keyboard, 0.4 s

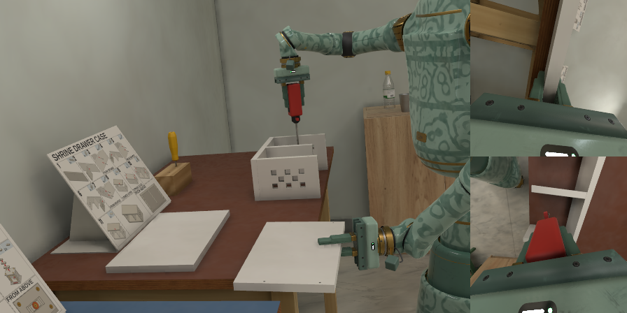R 174 236 1876, 0 100 0, -99 0 -12, 42. L 150 489 1211, -100 -2 -3, 2 -100 0, 17. Base. Camera 1297, -2 21 98, 99 11 0

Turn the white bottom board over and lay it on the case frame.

R> x10 L> d4 r57 w3 x17
